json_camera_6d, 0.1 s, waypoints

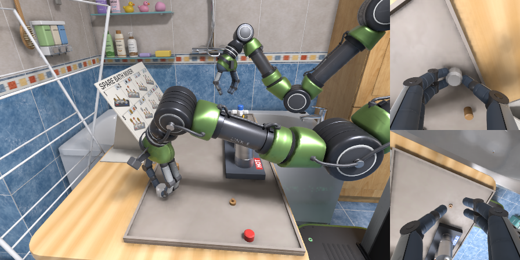R 136 -173 969, 3 90 43, 93 -18 32, 29, tips 0 -24 146, 12 23 147, -12 23 146. L -86 146 569, 3 90 43, -79 -25 57, 22, tips 0 20 145, 12 -20 146, -12 -18 146. Base. Camera 406, -3 -90 -43
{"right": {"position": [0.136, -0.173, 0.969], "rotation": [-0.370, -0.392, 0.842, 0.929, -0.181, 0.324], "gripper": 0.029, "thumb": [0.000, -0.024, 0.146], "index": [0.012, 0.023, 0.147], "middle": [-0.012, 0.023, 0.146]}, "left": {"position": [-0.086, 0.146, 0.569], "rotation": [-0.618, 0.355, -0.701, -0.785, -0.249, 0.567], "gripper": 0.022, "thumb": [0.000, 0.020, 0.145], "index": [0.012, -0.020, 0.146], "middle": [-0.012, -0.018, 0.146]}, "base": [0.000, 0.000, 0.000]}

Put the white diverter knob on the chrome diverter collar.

{"right": {"position": [0.136, -0.173, 0.969], "rotation": [-0.370, -0.393, 0.842, 0.929, -0.181, 0.324], "gripper": 0.029, "thumb": [0.000, -0.024, 0.146], "index": [0.012, 0.023, 0.147], "middle": [-0.012, 0.023, 0.146]}, "left": {"position": [-0.071, 0.105, 0.564], "rotation": [-0.623, 0.349, -0.700, -0.782, -0.251, 0.570], "gripper": 0.007, "thumb": [0.000, 0.005, 0.139], "index": [0.012, -0.008, 0.142], "middle": [-0.012, -0.005, 0.142]}, "base": [0.000, 0.000, 0.000]}
